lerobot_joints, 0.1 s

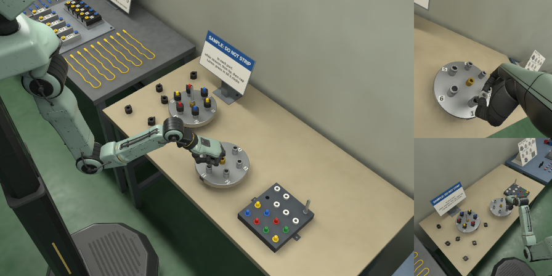R joints 28 2 119 2 -83 -3, 526 -207 991, 2 -1 -100, 91 -41 2, 7, tips 22 38 129, 24 75 130, 8 54 79, -13 51 70. Torso joints 768. Base. Camera -11 -1095 2328, 33 56 -75, 86 -51 0
{"j1.pos": 28.0, "j2.pos": 1.9, "j3.pos": 118.7, "j4.pos": 2.2, "j5.pos": -82.6, "j6.pos": -3.1, "grip.pos": 6, "thumb_x.pos": 22.1, "thumb_y.pos": 37.9, "thumb_z.pos": 128.8, "index_x.pos": 23.7, "index_y.pos": 74.7, "index_z.pos": 130.5, "middle_x.pos": 7.9, "middle_y.pos": 53.5, "middle_z.pos": 78.7, "ring_x.pos": -13.5, "ring_y.pos": 50.7, "ring_z.pos": 69.7, "t1.pos": 768.0, "forward.pos": 0.0, "left.pos": 0.0, "turn_left.pos": 0.0}

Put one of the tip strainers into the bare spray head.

{"j1.pos": 28.0, "j2.pos": 1.8, "j3.pos": 118.5, "j4.pos": 2.2, "j5.pos": -82.2, "j6.pos": -3.1, "grip.pos": 3, "thumb_x.pos": 22.3, "thumb_y.pos": 40.6, "thumb_z.pos": 128.0, "index_x.pos": 24.0, "index_y.pos": 72.3, "index_z.pos": 129.4, "middle_x.pos": 7.9, "middle_y.pos": 53.6, "middle_z.pos": 79.1, "ring_x.pos": -13.5, "ring_y.pos": 50.6, "ring_z.pos": 70.9, "t1.pos": 768.0, "forward.pos": 0.0, "left.pos": 0.0, "turn_left.pos": 0.0}
